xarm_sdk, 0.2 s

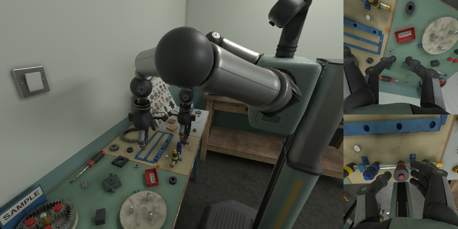R 420 82 77, 1 -1 -100, 21 -98 1, 43, tips 0 -31 145, 23 29 146, 0 30 146, -23 29 146. L 468 361 172, -1 0 -100, -43 90 1, 20, tips 0 19 145, 23 -102 129, 0 -18 147, -23 -102 129. Base. Camera 120 790 553, 43 -80 -42, -88 -48 3
right.set_servo_cartesian([419.8, 81.7, 76.9, 179.5, -0.3, 12.1])
right.set_gripper_position(290)
right.move_thumb(0.0, -30.6, 144.5)
right.move_index(23.0, 29.0, 146.4)
right.move_middle(0.0, 30.0, 146.1)
right.move_ring(-23.0, 28.5, 146.3)
left.set_servo_cartesian([468.5, 360.8, 172.1, 179.6, -0.3, -154.8])
left.set_gripper_position(133)
left.move_thumb(0.0, 19.4, 144.7)
left.move_index(23.0, -102.2, 129.5)
left.move_middle(0.0, -18.0, 147.0)
left.move_ring(-23.0, -102.4, 128.9)
base.move(0.0, 0.0, 0.0)

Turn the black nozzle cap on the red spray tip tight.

right.set_servo_cartesian([419.1, 80.8, 76.1, 179.4, 0.3, 38.5])
right.move_thumb(0.0, -31.0, 144.4)
right.move_index(23.0, 28.7, 146.5)
right.move_middle(0.0, 30.2, 146.0)
right.move_ring(-23.0, 28.6, 146.3)
left.set_servo_cartesian([468.5, 360.7, 171.9, 179.6, -0.3, -154.8])
left.set_gripper_position(138)
left.move_thumb(0.0, 19.5, 144.7)
left.move_index(23.0, -102.7, 129.8)
left.move_middle(0.0, -18.0, 146.9)
left.move_ring(-23.0, -102.5, 128.8)
